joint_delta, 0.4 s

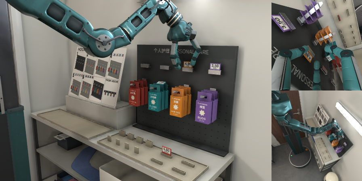R joints -68 50 79 -22 -85 -140, 342 557 342, 2 25 -97, -90 -41 -12, 53, tips 0 -35 153, 30 17 152, -31 18 152. Torso joints 840. Base. Camera 755 -255 427, -61 76 -21, 78 62 0

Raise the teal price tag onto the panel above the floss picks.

R408499440405395479501i501500500m500500500 B500500500
